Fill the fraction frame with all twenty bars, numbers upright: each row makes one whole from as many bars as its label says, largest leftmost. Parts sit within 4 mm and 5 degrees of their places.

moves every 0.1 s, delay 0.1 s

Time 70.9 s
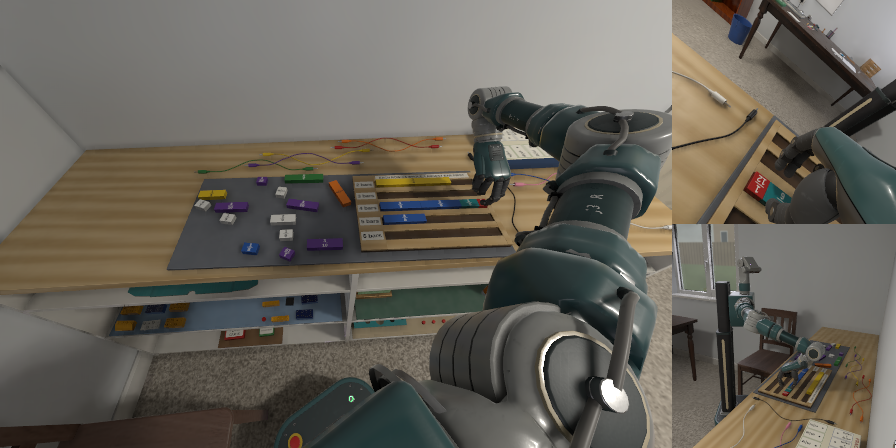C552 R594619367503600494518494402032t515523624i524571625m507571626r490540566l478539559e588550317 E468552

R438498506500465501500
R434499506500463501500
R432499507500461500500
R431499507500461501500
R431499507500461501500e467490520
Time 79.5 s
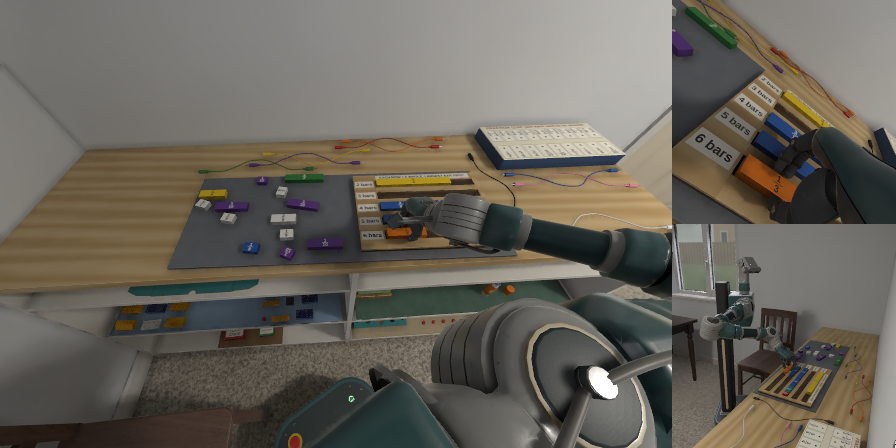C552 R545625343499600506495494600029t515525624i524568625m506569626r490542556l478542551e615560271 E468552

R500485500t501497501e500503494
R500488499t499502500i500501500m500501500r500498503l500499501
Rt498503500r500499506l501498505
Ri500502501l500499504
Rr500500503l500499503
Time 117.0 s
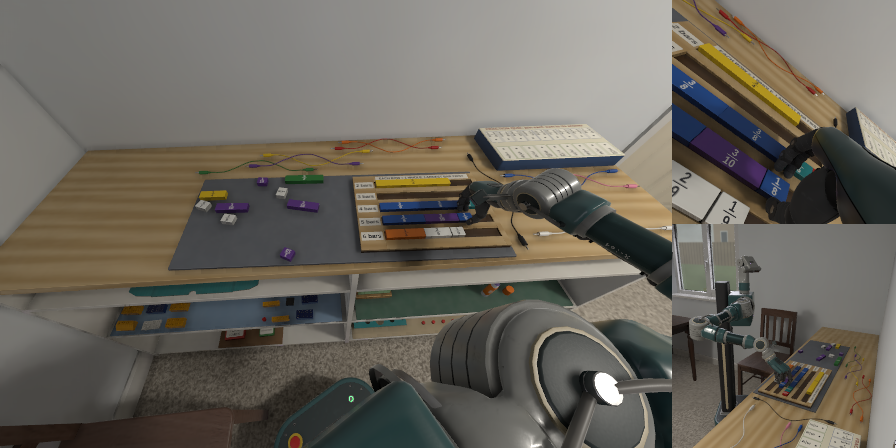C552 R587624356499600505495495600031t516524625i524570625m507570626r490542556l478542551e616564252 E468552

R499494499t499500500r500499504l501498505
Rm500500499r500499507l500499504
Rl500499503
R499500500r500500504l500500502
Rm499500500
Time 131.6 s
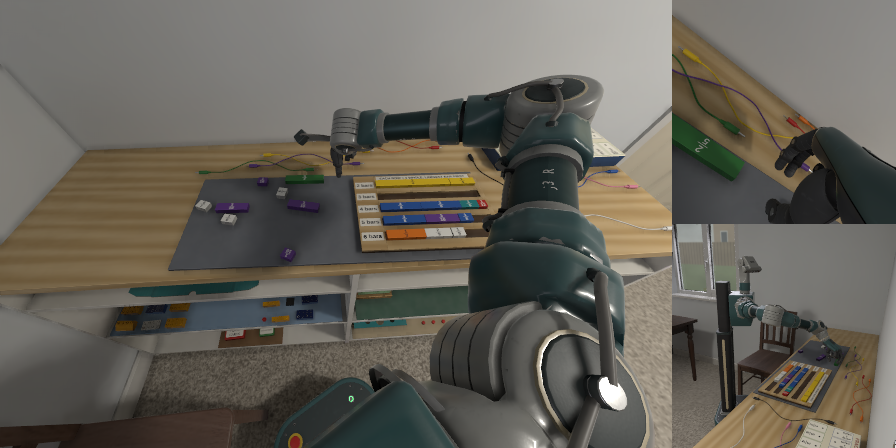C552 R494620396500600505497495600032t515523624i524571625m507571625r490540566l479539559e565546332 E468552

R446503500e452498516
R461505500
R474506500
R488503500
hold
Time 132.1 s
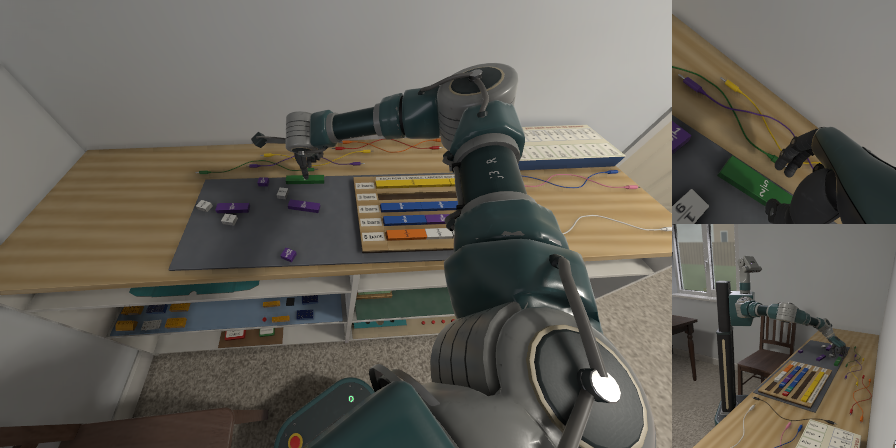C552 R476622396500600505497495600032t515523624i524571625m507571625r490540566l479539559e549546337 E468552

hold
hold
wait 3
R501499499
hold
hold
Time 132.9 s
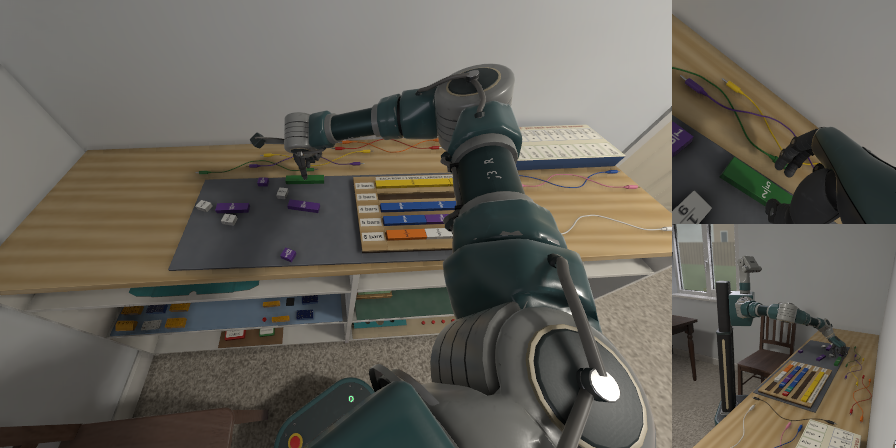C552 R476622397500600505497495600032t515523624i524571625m507571625r490540566l479539559e549546337 E468552

hold
R499509499
R499517499
R500519498
R500512499t500502500i500498500m500498500
Rt500504500i500496500m500495500
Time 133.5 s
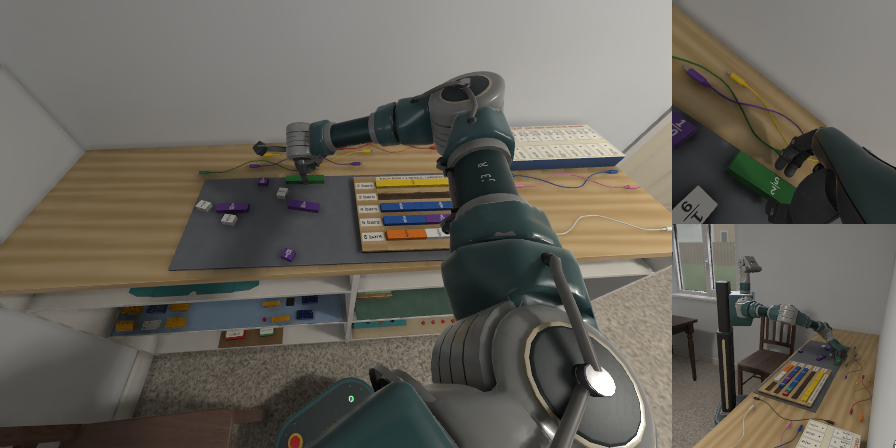C552 R476629397500600505497495600032t515523624i524571625m507570625r490540566l479539559e548549337 E468552

Ri500496500
Rt500504500i500496500m500495500
R499498498t500503500i500496500m500496500
R500493498t501500500i499500500m500499500
R500487498t501508498i499497499m499497498r500500499l500500499
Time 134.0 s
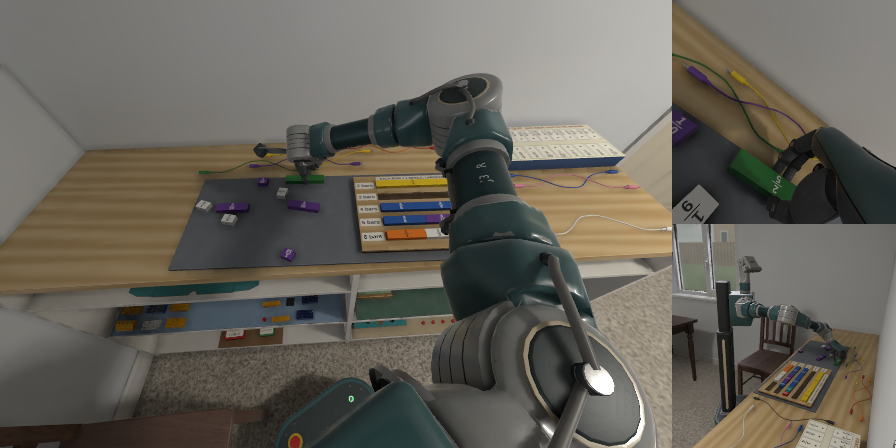C552 R476628397500600505497495600024t515526624i524565625m507565626r490540566l479539559e548549337 E468552

R500479499t501517495i499494498m499494497r500500497l501500497
R500476499t501521493i499491497m499491496
R500483499t501519494i499491497r500500497l501501497
R500493499t501519494i499490497m500490496r500500497l501501498
Rl500500498
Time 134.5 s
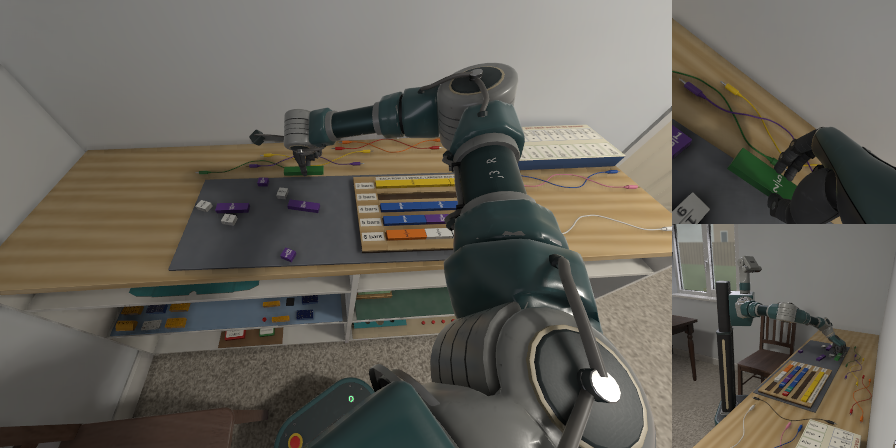C552 R476620397500600505497495600021t515529624i523565625m506565625r490540562l479540555e549546337 E468552

Rr500500497l500500498
R501499498500501499500l500500498
R506497497500508500500
R512494495500516500500r500501497l500501498
R520493493501526500500
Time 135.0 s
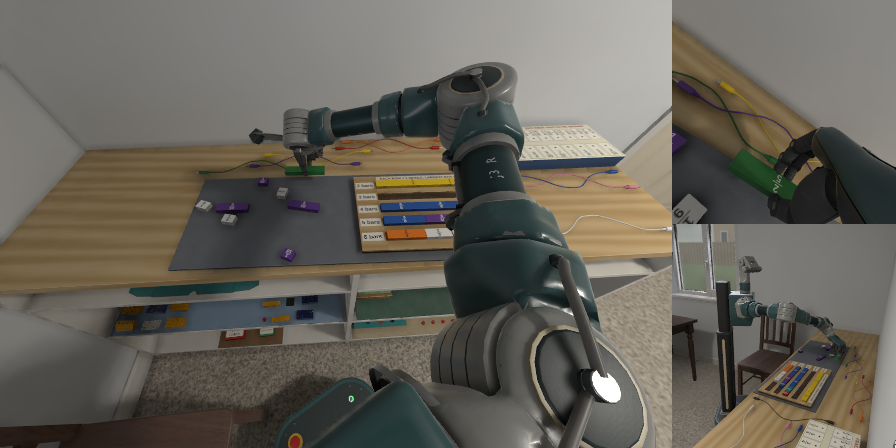C552 R479620396501600505508495600021t515529624i523565625m506565625r490540559l479540552e549546337 E468552

R525493492501534500500
R529496490500539500500e492497501
R532498490500542500500r500501499l500501499
R533498490500544499500
R533499489500545499500
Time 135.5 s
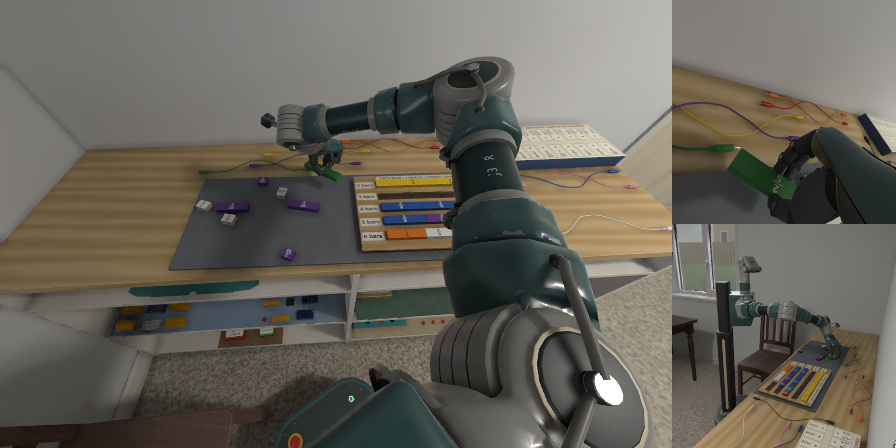C552 R494618392503600504568495573021t515529624i523565625m506564625r490542556l478542551e547545337 E468552

R533499489500545499500r500502499
R533500489500545499500
R533499489500544500500
R533499489500544500500e500502500
R535499489500545499500
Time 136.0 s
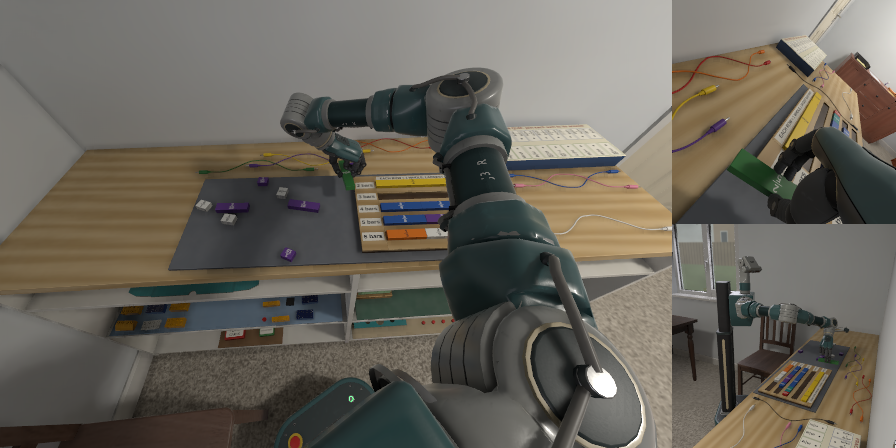C552 R511618387505600501600495504021t515529624i523565625m506564625r490543555l478542550e546548338 E468552

R534499490500545499500e501499500
R534500490499544500500e506501499
R533498490500544500500e511503498
R534499489500544499500e515506497
R534500489500543499500e519508496
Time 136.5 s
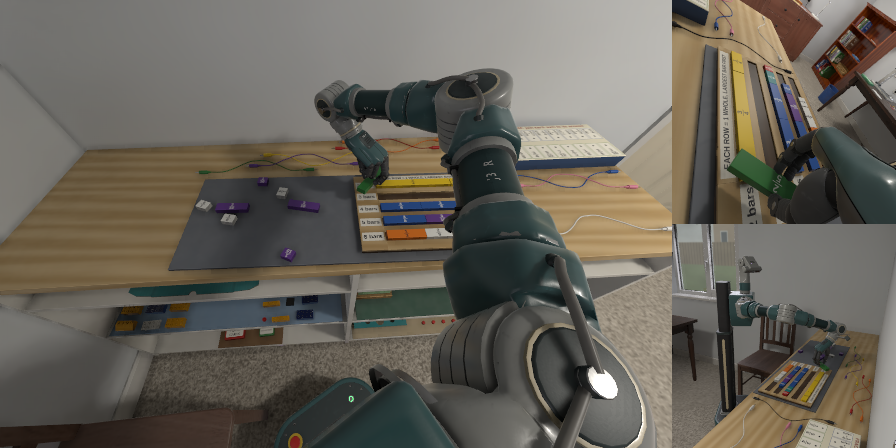C552 R528618382505600497573494432021t515529624i523565625m506564625r490544555l478542550e551548337 E468552

R532500490500542500500
R530502490500540500500
R526504491500534500500
R522505492499528500500
R515505495500521500500
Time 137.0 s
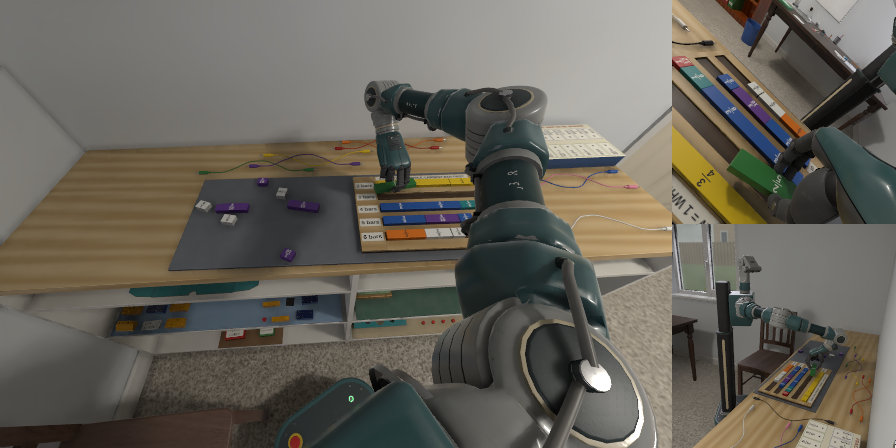C552 R542620378502600494517494402021t515529624i523565625m506564625r490544555l478542550e563552333 E468552

R510504496500514500500
R505502497500507500500
hold
hold
R499499498
R499500498
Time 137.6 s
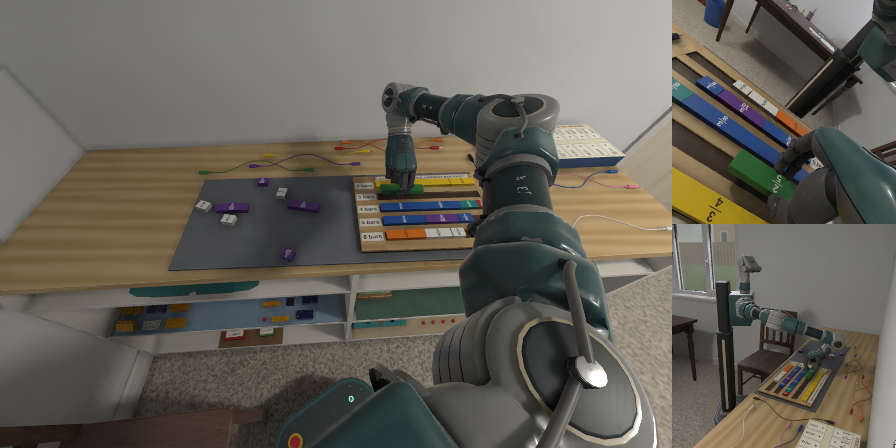C552 R545621377502600493503493400021t515529624i523565625m506564625r490544555l478542550e565554332 E468552

R499505497500499500500
R498511497501498500500
R498512497
R498509498
R499506499
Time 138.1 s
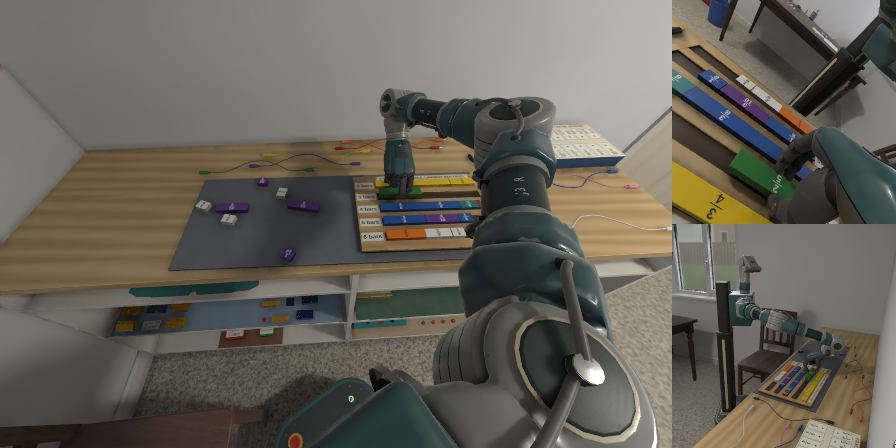C552 R545625376502600494505494400021t515529624i523565625m506564625r490544555l478542550e565555332 E468552

R499504499t501515496i499493498m500493498
R498502498t500505499i500498499m500497499
Rt500499500i500501500m500501500
Rt500499500i500501500
Rt499498500i500501500m500501500
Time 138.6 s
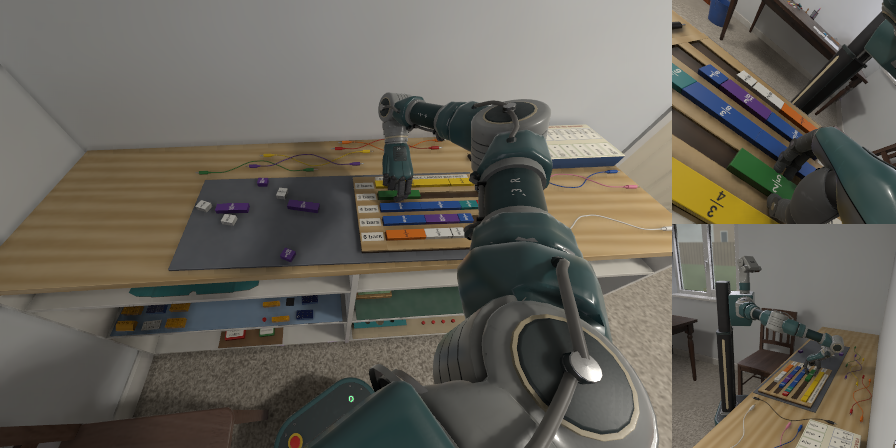C552 R544627377502600495505494400023t516528624i524567625m507566625r490544555l478542550e564556333 E468552

Rt499497500i500502500m500502500
hold
Rt499496500m500501499
Rt499495501
Ri500499500
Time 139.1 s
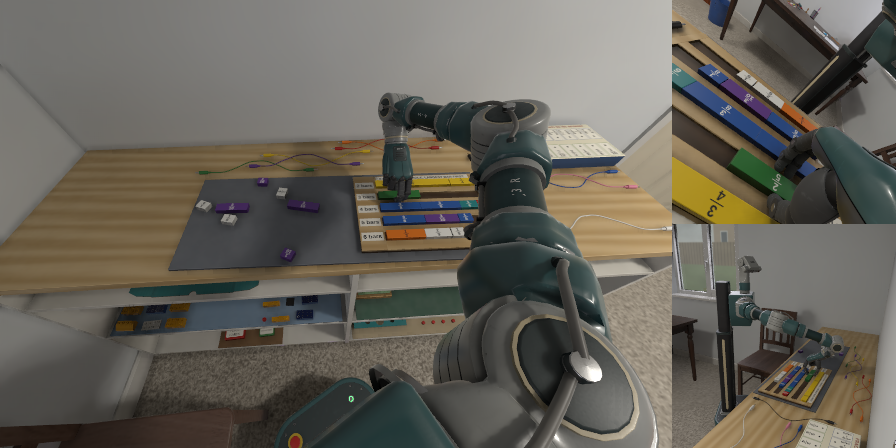C552 R544627377502600494505494400026t516528623i524569625m507568625r490544555l478542550e564556333 E468552

Rt498495501
R500499498t498495501
R500496497t498494501
R500489497
R500484497t500499500r500499501l500499501
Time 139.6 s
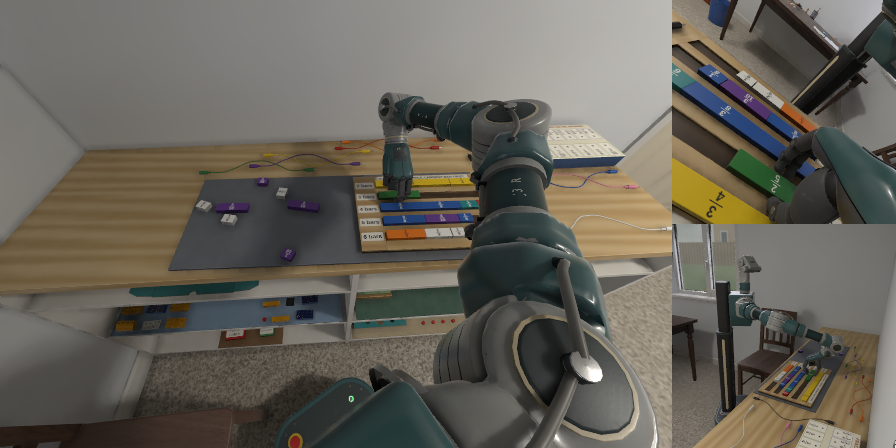C552 R544626376502600494505494400030t514523624i524568625m507569624r490544555l478542550e565555332 E468552

R500487498t501502500i500501500m500501501r500499502l500499503
R500494498r500498506l501498506
Ri500502500r500499504l500500504
Rr500498506l500500502
Rr500499505l500500502
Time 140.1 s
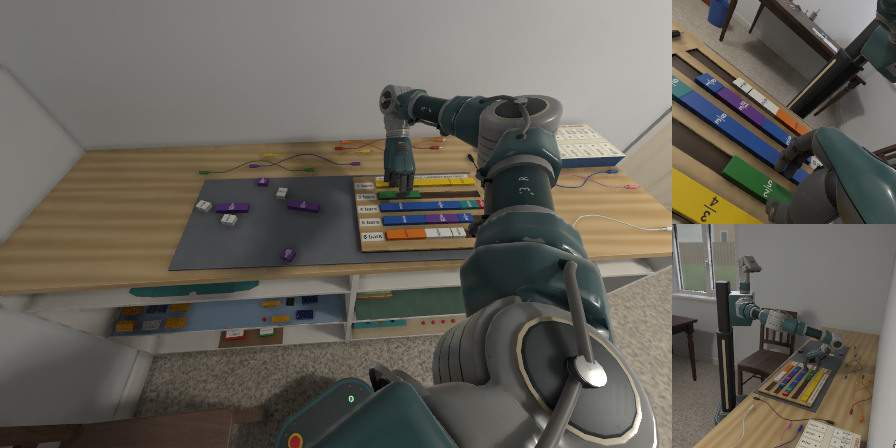C552 R544622376502600494505494400030t515524624i524569625m507570625r490541561l478540555e566554332 E468552

hold
hold
R500499497r500500501l500500502
hold
hold
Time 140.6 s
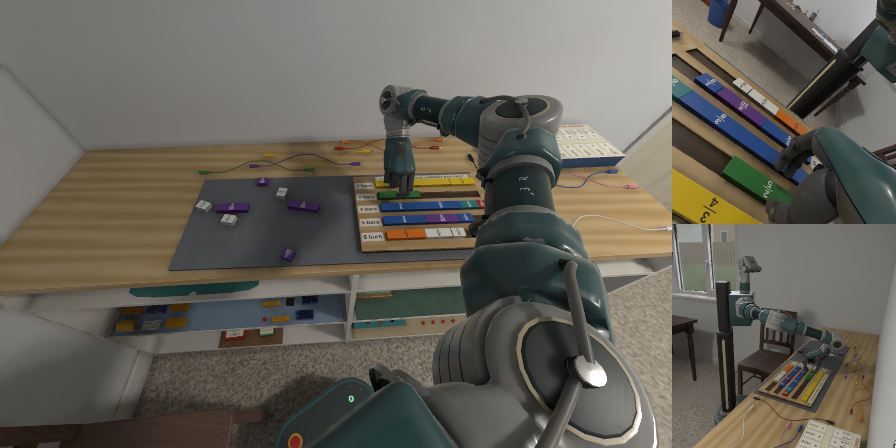C552 R544622376502600494505494400031t515524624i524570625m507570625r490540566l478540558e567554332 E468552

Rl501499501
hold
R493497499500495500500t500498500i500502500m500503500
R482494499500484500500
R466493499500472501500t500498500m500502500
R452495500500462501500e463491512
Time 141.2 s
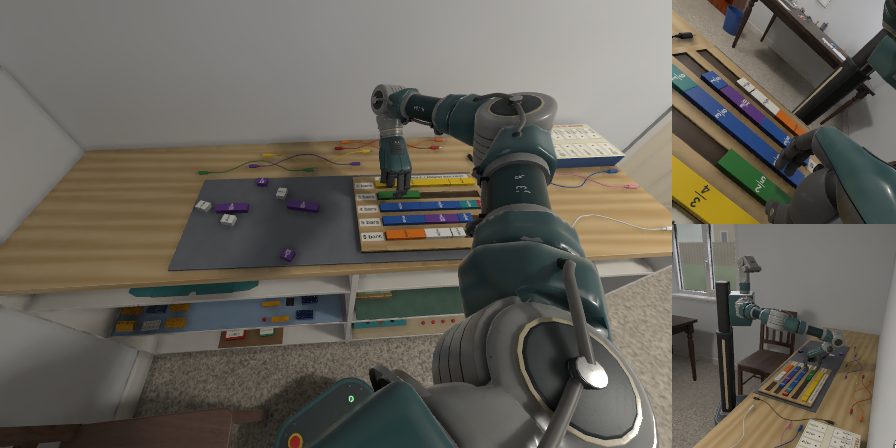C552 R537621376502600495525494403035t515522624i524572625m507572625r490540566l479539559e562553334 E468552

R441497501500456500500e453491513
R434498502501454500500
R432499501500456500500e443492509
R432499501500459501500e442489505
R431499502500463501500
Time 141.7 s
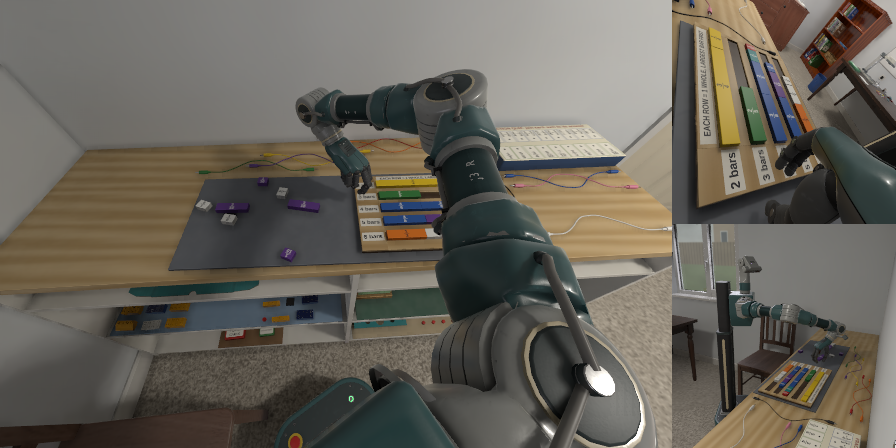C552 R505620378505600497586494448035t515522624i524572625m507572625r490540566l479539559e536547339 E468552

R431499502501467501500
R433499502501472501500
R436499502500477501500
R442500502500482501500
R450503501501487501500
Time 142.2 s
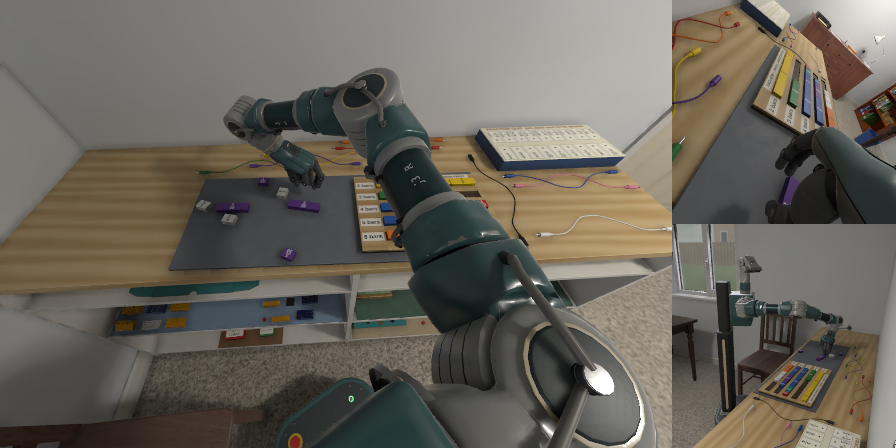C552 R472620380505600498600495493035t515522624i524572625m507572625r490540566l479539559e508549335 E468552

R462505500501491501500
R474506500501494500500
R485504499
hold
R499500498
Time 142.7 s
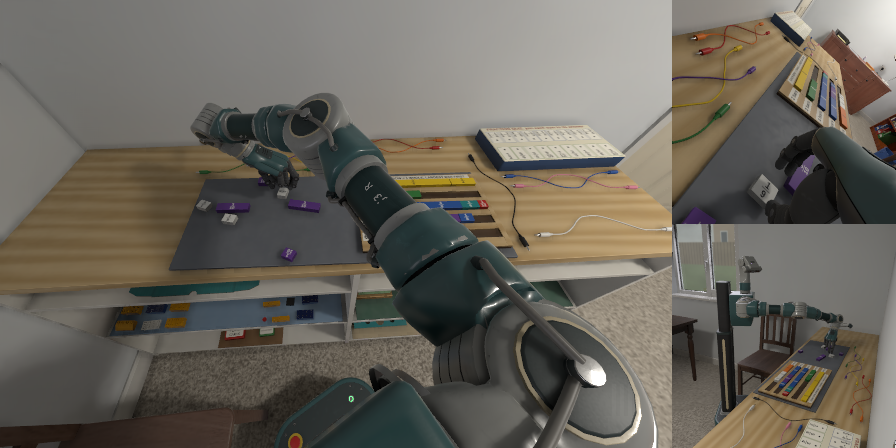C552 R460622380505600500600495503035t515522624i524572625m507572625r490540566l479539559e495554330 E468552

R501500499500500501500
hold
R500499499500500500500
R500499498
hold
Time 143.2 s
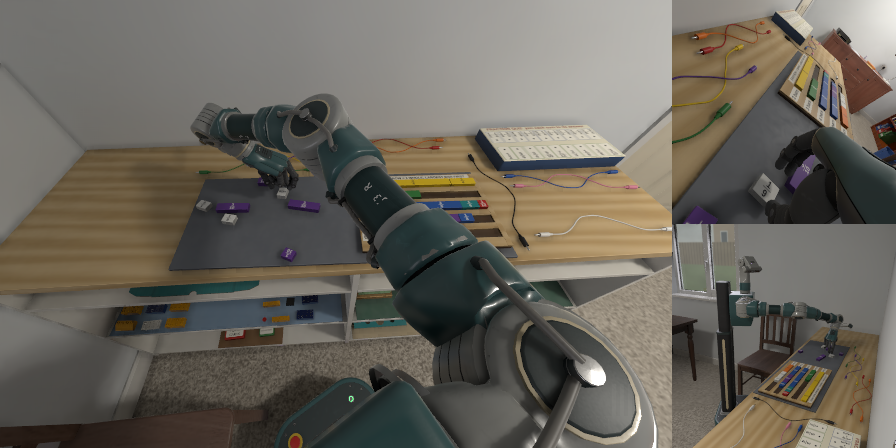C552 R460622380504600499600496503035t515522624i524572625m507572625r490540566l479539559e495554330 E468552

R501504498
R500512499
R500517498
R500515498
R501509498t500505500i500496500m500495500
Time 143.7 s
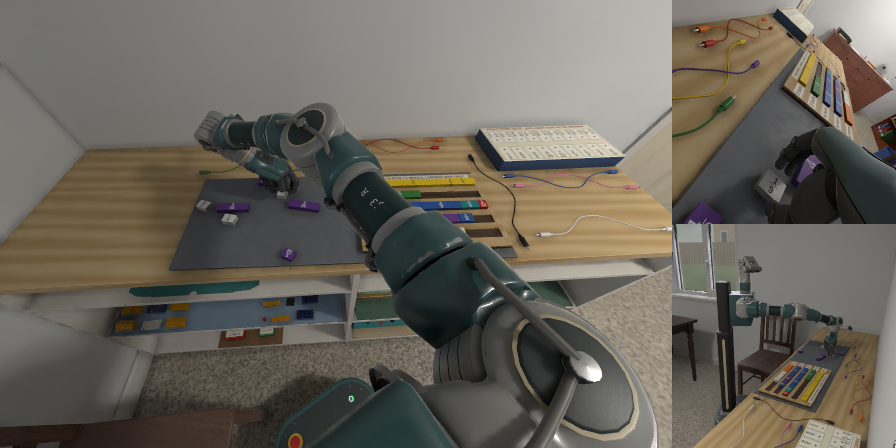C552 R460628380504600499600496503035t515522624i524572625m507572625r490540566l479539559e494557329 E468552

Ri500491500
R500499498i500496500m500495500
Rt500504500i500496500m500495500
R500495498i500497500m500495500
R500490498t501500500i499500500m500499500
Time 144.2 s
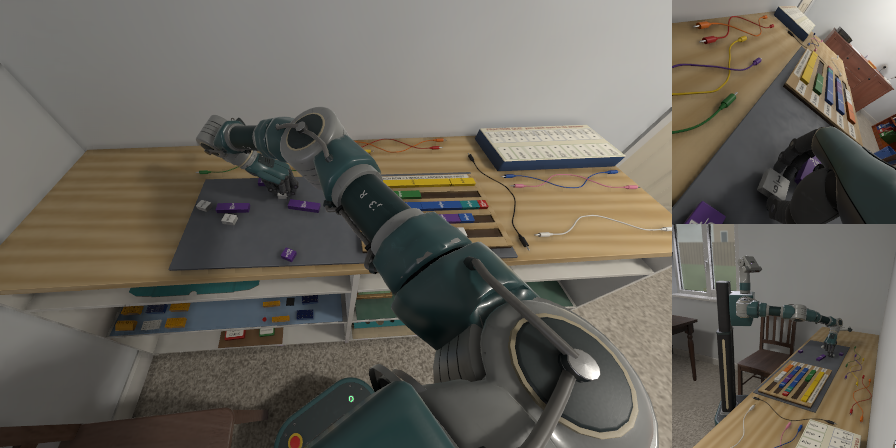C552 R460629380504600499600496503023t515527624i524565625m507565626r490540566l479539559e494558329 E468552

R501483498t501508498i499497499m499497498r500500499l500500499
R501477499t501517495i499494498m499494497r500500497l500500497
R501479499t501521493i499491497m499491496l501500497
Rt501519494i499490497r500500497
R500497498t502519494i499489497m500490496r500500497l501501498
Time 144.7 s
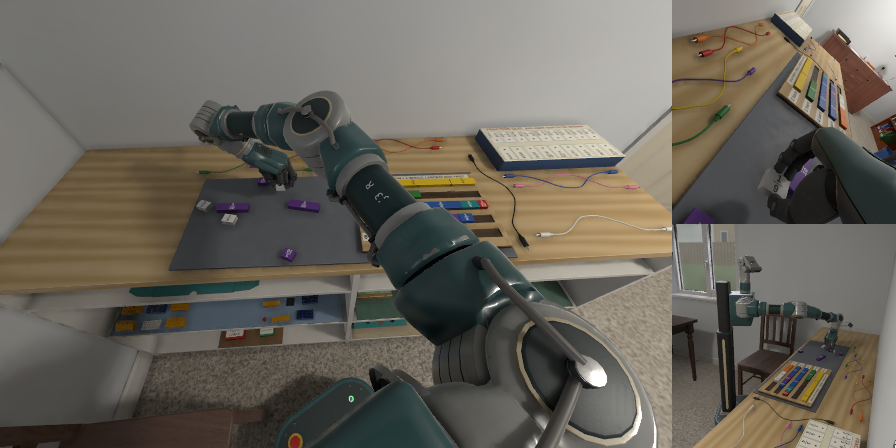C552 R460620381504600500600496503021t515529624i523565625m506565625r491540563l479539557e495552331 E468552

Rl500500498
Ri499490497r500500497l500500498
R506498496500498500500l500500498
R517495493500494500500t501520494r499500497l500501498
R531494491500490500500
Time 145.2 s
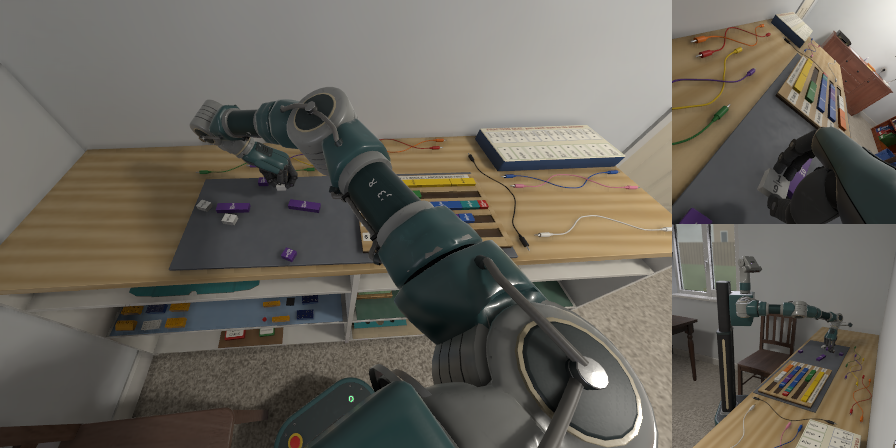C552 R463620379504600500600496506021t515529624i524564625m506564625r490540559l479540553e501550333 E468552

R542495488500486500500
R549497484500483499500r500501499l500501499
R556498482500480499500e566478507
R560500480500478500500e571480501
R563500480499477500500r500501499l500501499
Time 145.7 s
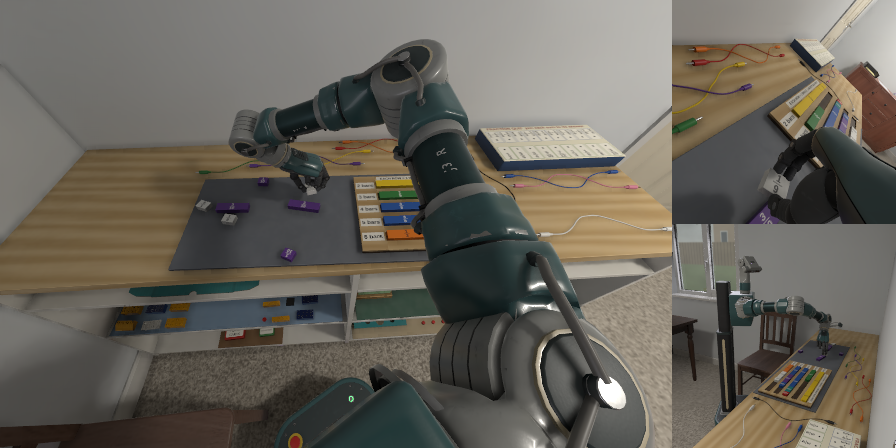C552 R488618373504600502593495537020t514529624i524564625m506564625r490541557l478541552e533538338 E468552

R563500479499477499500
R562500480499478499500e581506483
R561500479500478500500t502520494r500502499e586519474
R562500480500478500500e590532462
R562500480500477500500e588536448
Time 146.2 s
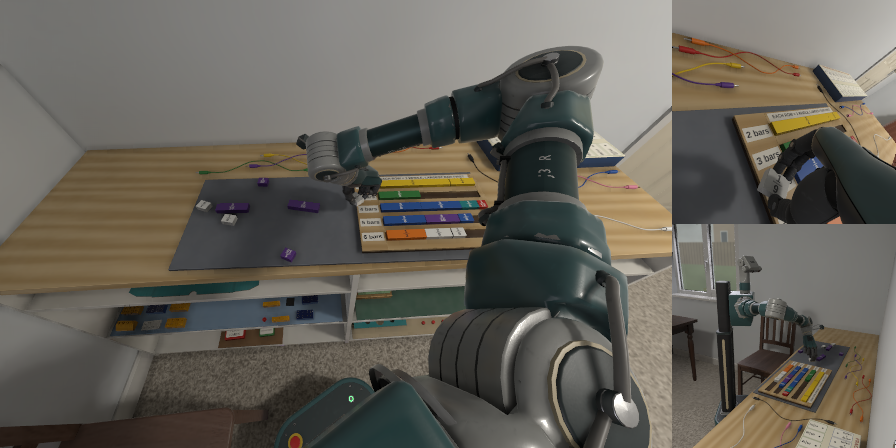C552 R520619363503600503571496570020t515529624i524564625m506564625r490543556l478542551e576543326 E468552

R562500480500477500500e585538433
R561500480501478500500e576539418
R562500480501478500500e565534406
R563499481501478500500e551526397
R565499481500477500500e536518393
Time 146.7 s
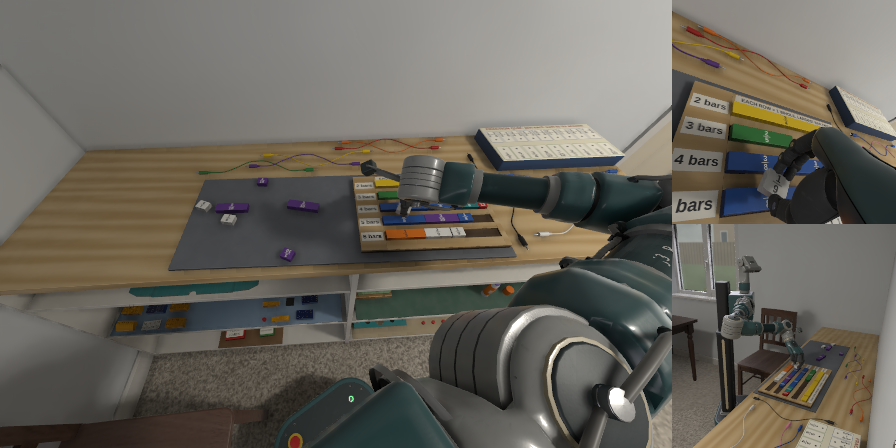C552 R551619354502600505538495592020t515529624i524564625m506564625r490543556l478542551e611560285 E468552

R561499481500478500500e521511401
R559500482501479500500e509502413
R554502484501480500500e502492431
R547505487501483501500e499486449
R537507490501486500500e498480471
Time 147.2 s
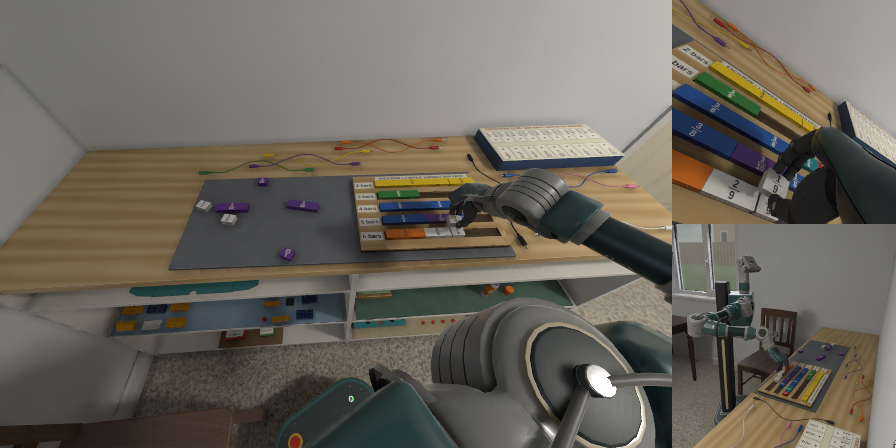C552 R580619346499600505503495600020t515529624i524564625m506564625r490543556l478542551e616560245 E468552

R526508493501490500500e499477486
R516507495500494500500
R507504497500498500500
R501502499e500493503
Re500495505
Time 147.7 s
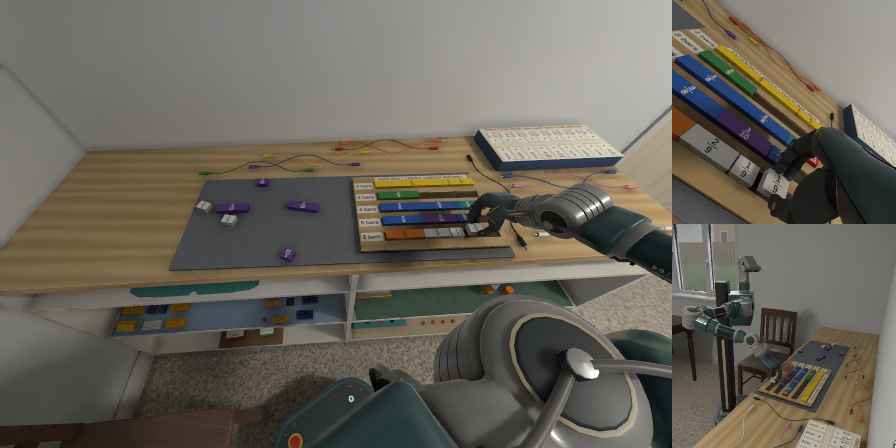C552 R588623343499600506493494600020t515529624i524564625m506564625r490543556l478542551e615552241 E468552

hold
hold
R498503500500501499500
R498507501500503499500
R497509501
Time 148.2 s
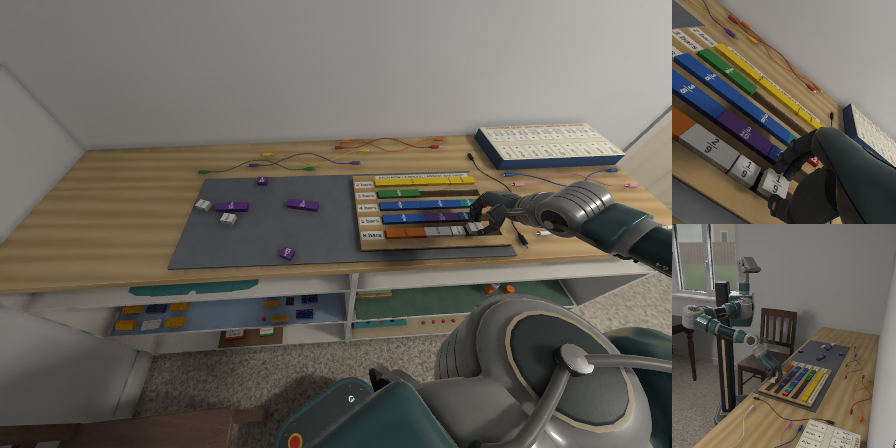C552 R588623344500600506495494600020t515529624i524564625m506564625r490543556l478542551e616552242 E468552

R497508501
R497507500
R497505500t502515496i499492498m500493498
R495502500t501505499i500497499m500498499
R493501500t500499500i500501500m500501500
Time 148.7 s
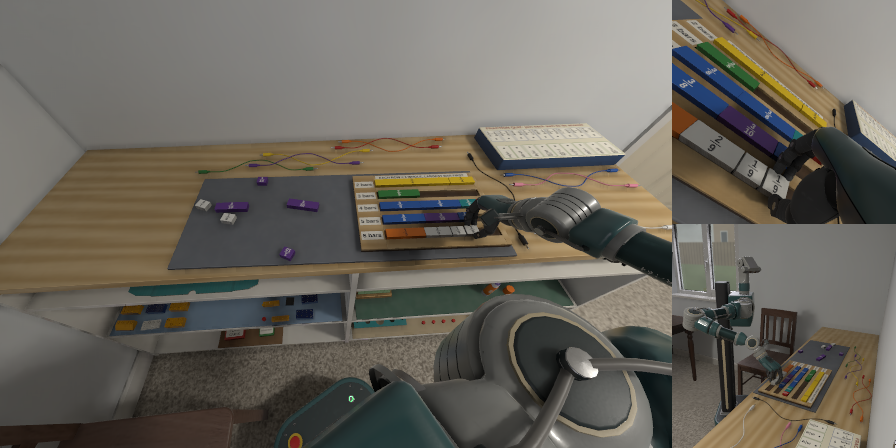C552 R587626344500600506496494600021t514528624i524564625m507565625r490543556l478542551e616553243 E468552

R494501500t500499500i500501500
Rt501498500i500502500m500502500
R498500500t501498500i500502500m500502500
R499497500t502497500i500503500m500502500
R499490500t502497500i500502500
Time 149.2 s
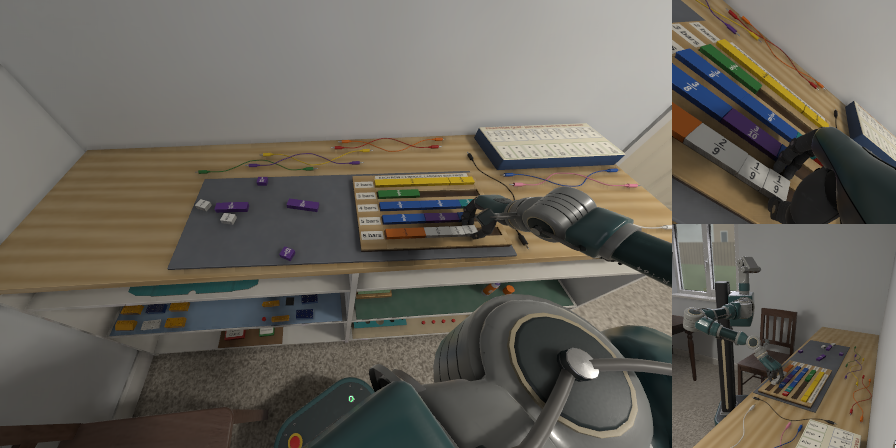C552 R586625344500600506496494600027t514525624i524568625m507568625r490543556l478542551e616553243 E468552

R499484500t501498500m500501500r500498502l500499502e500497497
R499487500m500501500r500499504l500499503e500499498
Ri500501500r500497504l501498506e499499502
Rr500499506l500499504
Rm500501500l500500503
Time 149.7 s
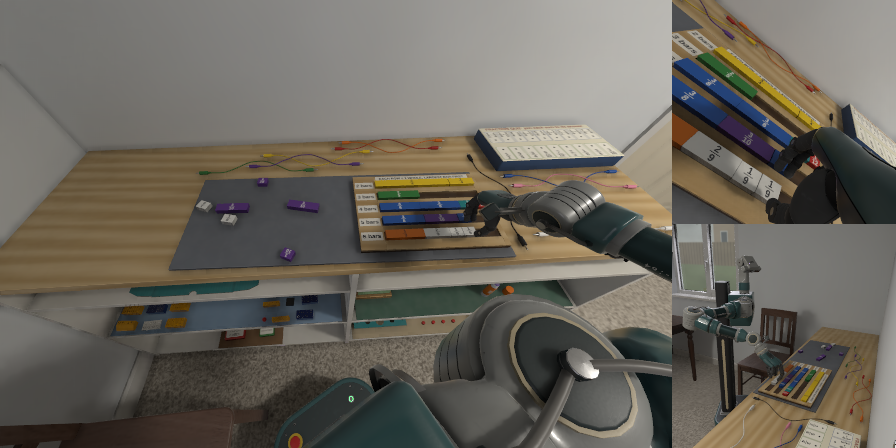C552 R586622344500600506496494600031t515524624i524570625m507569625r490540561l478540556e616553242 E468552

Rr500500504l500500502
hold
R498500501r500500502
Rl501500501
hold
hold
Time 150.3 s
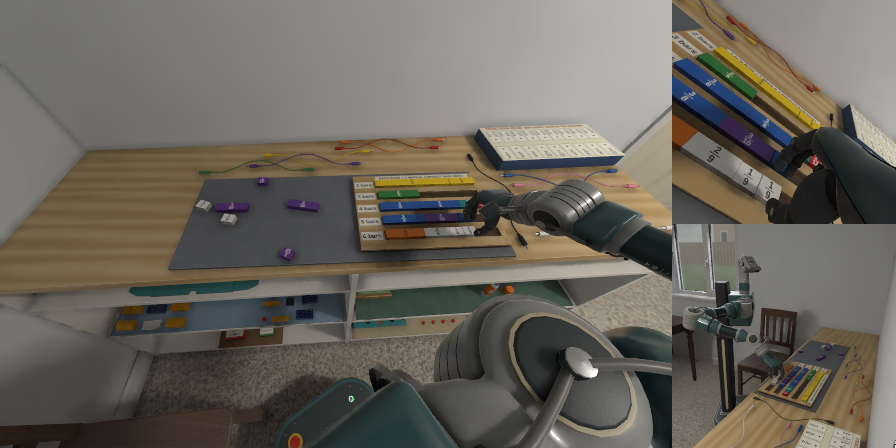C552 R586622344500600506496494600031t515524624i524570625m507570625r490540566l479540559e616553243 E468552

R485496502t500501500i500499500m500499500l500499501
R469493504t500504500i499498500m499498500l500499500
R450494507t500501500i500499500m500499500l500499501e502512528
R440497509t500504499i499498499m500497499l501500500e502514540
R434499510t500499500i500501500m500501500e499513553
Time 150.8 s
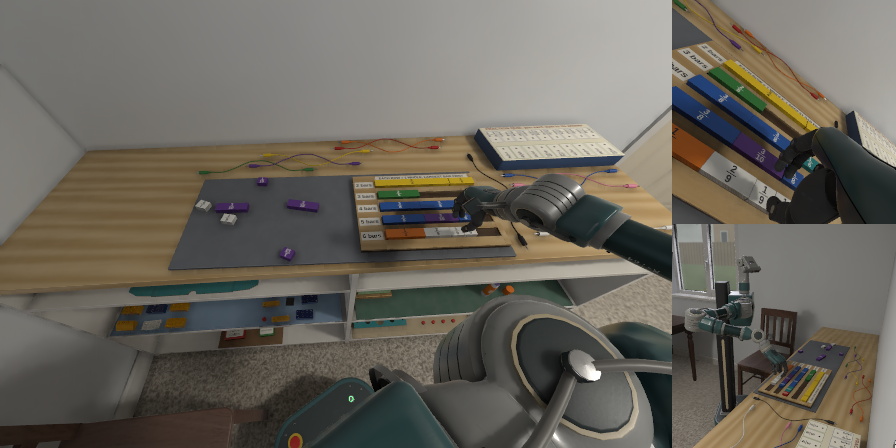C552 R572619346500600506496494600028t515526624i524568625m506569625r490540566l479539560e617557253 E468552

R433499510m500501500e495507562
R433500509e489502569
R434500509e482498573
R434500509
R434499509499500499500
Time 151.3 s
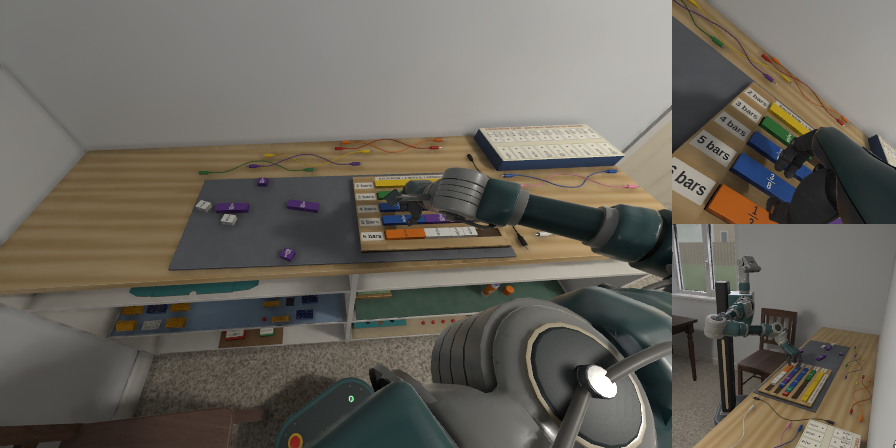C552 R538620351500600506496494600029t515525624i524569625m506569625r490540566l479539559e610558288 E468552

R434499509
R434499509500501500500
R434500508e443487561
R434500508e438487554
R434499508
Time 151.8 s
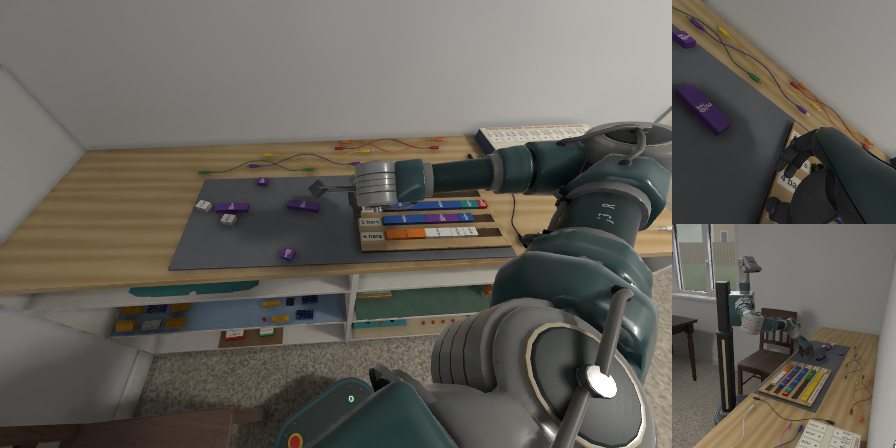C552 R505620356500600505497495600029t515525624i524569625m506569625r490540566l479539559e582551323 E468552

R434499508
R435499508
R435499508
R435499508500500500500
R434499508
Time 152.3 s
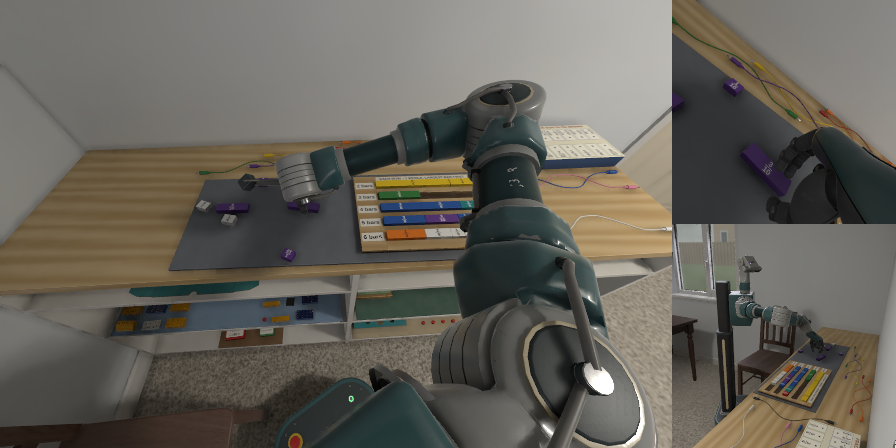C552 R472620361500600505497495600029t515525624i524569625m506569625r490540566l479539559e549550337 E468552

R434499509e436501507
R436499508e438501501
R441501507
R450503506
R463503505
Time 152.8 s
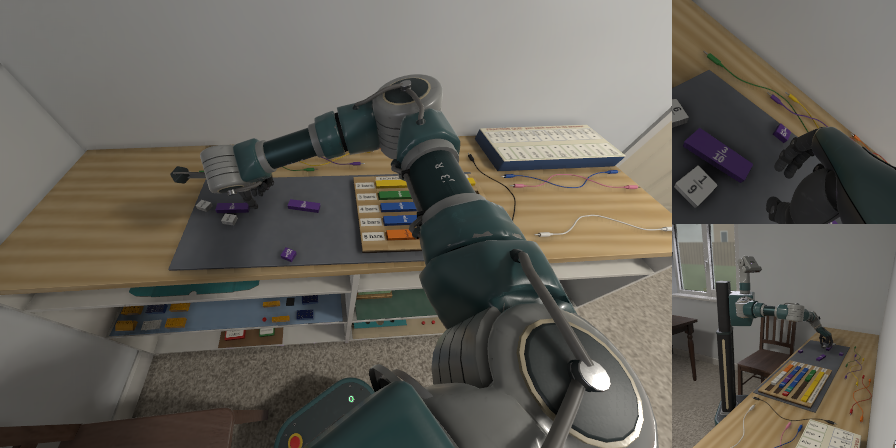C552 R440620366501600504497496600029t515525624i524569625m506569625r490540566l479539559e519550338 E468552

R475506503
R488504501
hold
hold
hold
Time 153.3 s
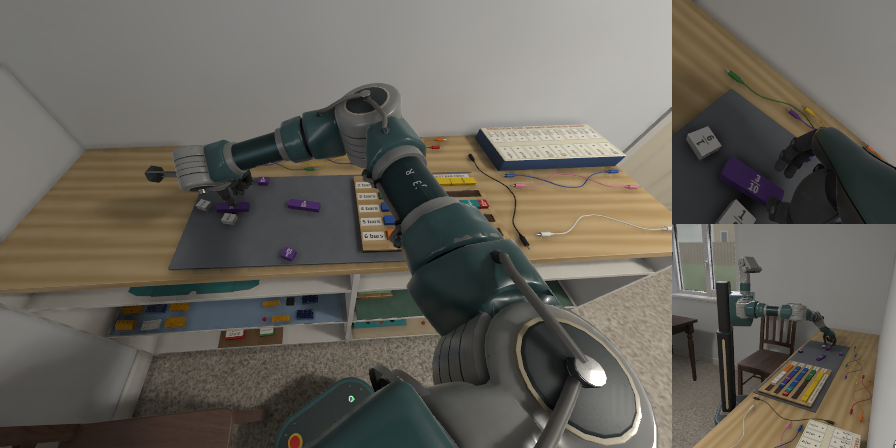C552 R432622367500600505497496600029t515525624i524569625m506569625r490540566l479539559e513552337 E468552

hold
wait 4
R500508498
R500517498500501500500
R500519498
R499512499t500501500i500498500m500498500
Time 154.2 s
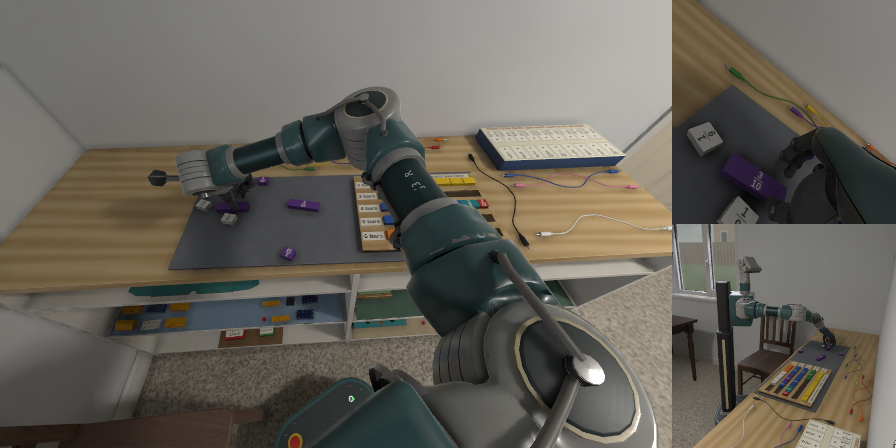C552 R432626367500600505498495600029t515525624i524569625m506569625r490540566l479539559e512555337 E468552

R500505499t500503500i500496500m500496500
Rm500495500
Rt500503500i500496500m500495500
Rt500505499i500498499m500498499
Rt502520494i499491497m499492496r500500498l500500498
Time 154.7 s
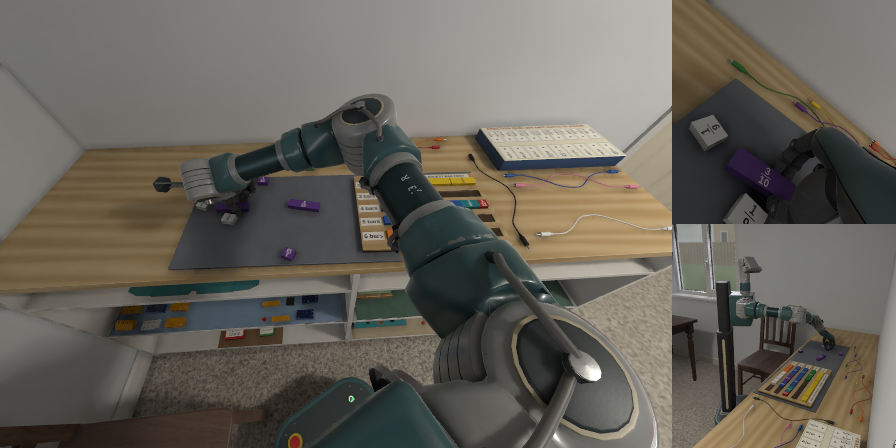C552 R432628367500600505498495600023t515527624i524565625m506565626r490540566l479539559e512556337 E468552

R500498499t504534486i498485495m499485493r500500497
R500493499t504537483i497483494m499483492l500500497
R500487499i497481494m499482492r500500497
R500480498i498480493m499481492r500500497l501500498
R499477498t504534485i498480493m500482492l501501498
